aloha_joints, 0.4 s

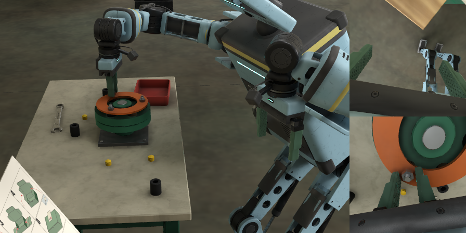R joints 129 56 -88 102 97 -98 -98, 507 -310 135, 0 0 -100, 58 81 0, 25. L joints 155 78 -91 118 -66 115 -134, 361 393 250, 0 0 -100, 0 -100 0, 110. Torso joints 378. Base. Camera 993 1224 817, -38 -82 -44, -90 43 -2
[2.700, 1.356, -1.596, 2.066, -1.153, 2.005, -2.339, 1.00, 2.247, 0.975, -1.543, 1.779, 1.699, -1.716, -1.705, 0.23, 0.378, 0.000, 0.000, 0.000]

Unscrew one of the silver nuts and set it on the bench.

[2.719, 1.353, -1.608, 2.063, -1.148, 2.007, -2.339, 1.00, 2.286, 0.972, -1.585, 1.776, 1.715, -1.705, -0.834, 0.23, 0.376, 0.000, 0.000, 0.000]
